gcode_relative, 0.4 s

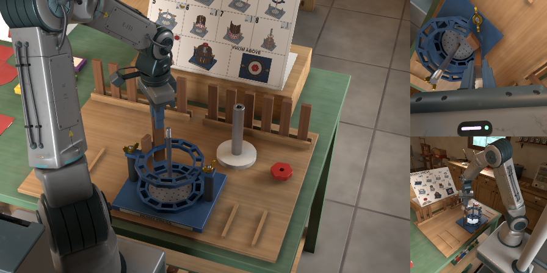R 468 12 198, 0 0 -100, 70 71 0, 11. Base. Camera -614 -482 1186, 71 25 -66, 33 -94 1

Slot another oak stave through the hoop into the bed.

G91 G1 X0.0 Y0.5 Z-34.4 A0.0 B0.0 C0.0 S0.0
